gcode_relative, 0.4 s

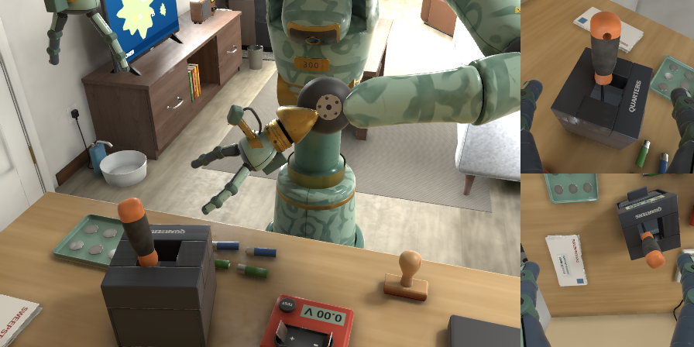R 382 -212 350, 0 0 -100, 0 100 0, 83, tips 0 -50 96, 0 49 97. L 419 -56 223, 44 -76 -48, -85 -52 4, 82, tips 0 47 97, 0 -46 97. Camera 862 166 556, -79 -27 -55, -30 95 -3

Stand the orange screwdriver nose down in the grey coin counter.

T1 G91 G1 X-0.1 Y0.4 Z0.1
T2 G91 G1 X-7.6 Y11.6 Z10.3 A0.0 B0.0 C0.0 S83.2
T2 M100 (thumb) 0.0 2.7 -1.0
T2 M100 (index) 0.0 -4.9 -0.9
